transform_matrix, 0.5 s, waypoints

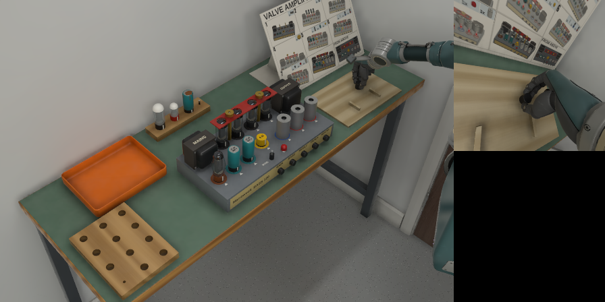R 378 -758 29, -1 0 -100, 51 -86 -1, 16, tips 15 28 124, 24 60 125, 6 58 125, -10 40 63, -21 40 57. Base. Camera 267 808 1175, 26 -66 -70, -93 -36 0
matrix: 0.862 0.507 -0.014 0.378 0.507 -0.862 -0.001 -0.758 -0.013 -0.006 -1.000 0.029; gripper: 0.016; thumb: 0.015 0.028 0.124; index: 0.024 0.060 0.125; middle: 0.006 0.058 0.125; ring: -0.010 0.040 0.063; little: -0.021 0.040 0.057
base: 0.000 0.000 0.000

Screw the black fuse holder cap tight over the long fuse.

matrix: 0.860 0.511 -0.015 0.378 0.511 -0.860 0.000 -0.755 -0.013 -0.007 -1.000 0.044; gripper: 0.001; thumb: 0.016 0.037 0.123; index: 0.023 0.056 0.124; middle: 0.006 0.055 0.124; ring: -0.010 0.040 0.059; little: -0.021 0.040 0.054
